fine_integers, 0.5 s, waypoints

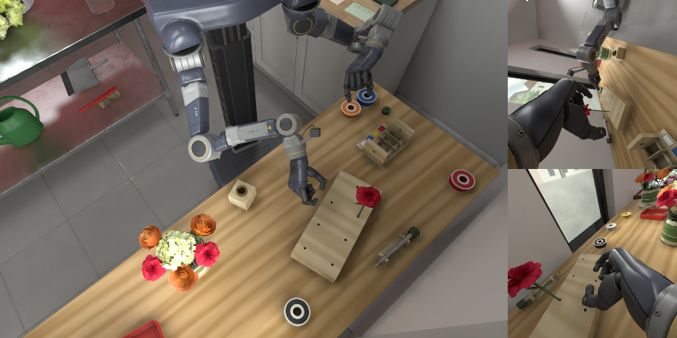R 654 -20 1009, 65 43 -62, 57 -82 2, 17, tips 17 24 106, 17 70 108, 6 43 74, -10 40 66, -22 39 59. L 438 233 1108, 63 -16 -76, -6 97 -25, 48, tips 15 -4 125, 15 -90 126, 6 -44 74, -10 -41 66, -21 -39 60. Base. Camera 954 -324 1938, -45 15 -88, 42 90 -6
65408,-2038,100930,-25065,-7953,-12222,1724,1711,2420,10619,1711,6954,10800,621,4333,7382,-958,4027,6577,-2163,3868,5921,43806,23262,110833,-1798,24466,-2855,4776,1475,-392,12469,1480,-8971,12559,615,-4366,7423,-976,-4053,6595,-2102,-3907,5964,0,0,0

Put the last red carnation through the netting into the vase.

69256,5305,99092,-25087,-8108,-12121,1706,1704,2403,10619,1745,6881,10789,623,4334,7392,-958,4029,6568,-2125,3903,5840,43803,23285,110851,-1794,24464,-2869,4774,1469,-393,12472,1485,-9008,12557,617,-4366,7408,-980,-4057,6599,-2149,-3944,5932,-2,-1,3
